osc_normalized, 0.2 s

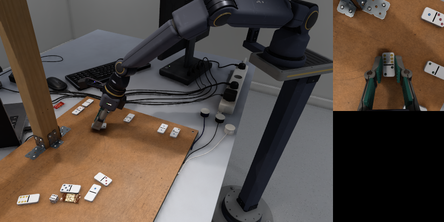R 711 -121 26, 41 -14 -90, -32 -95 0, 23. Camera 774 550 554, -34 -74 -59, -92 38 7

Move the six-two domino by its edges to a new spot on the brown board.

[0.000, -0.006, -0.028, 0.000, 0.000, 0.000, 1.00]
